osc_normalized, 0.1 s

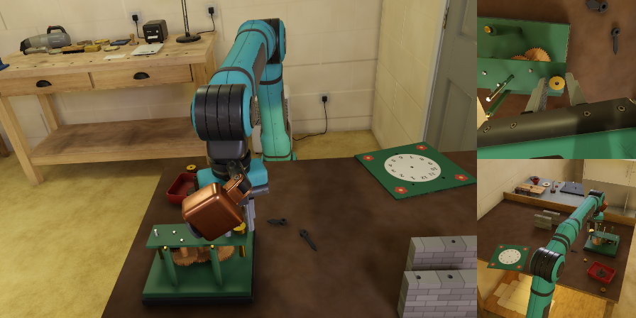R 832 20 1003, 0 0 -100, -42 91 0, 32. Base. Camera 1335 164 1453, -83 -21 -51, -19 98 -10

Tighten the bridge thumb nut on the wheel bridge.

[-0.004, 0.005, 0.002, -0.005, 0.007, 0.329, 0.41, 0.000, 0.000, 0.000]
